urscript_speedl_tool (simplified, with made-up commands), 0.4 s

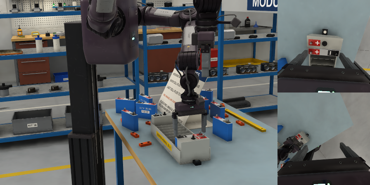R 204 222 1159, 0 100 0, -22 0 -98, 110. L 188 524 1434, 0 100 -1, -96 0 -27, 110. Base. Camera 638, -1 24 97, 100 3 0

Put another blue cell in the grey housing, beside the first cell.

right: speedl(in_tool([0.000, 0.000, 0.000, 0.00, 0.00, 0.00]), a=5)
right: rq_move(0)
left: speedl(in_tool([-0.044, -0.074, -0.065, -0.02, 0.00, -0.51]), a=5)
left: rq_move(0)
set_base([0.000, 0.000, 0.000])
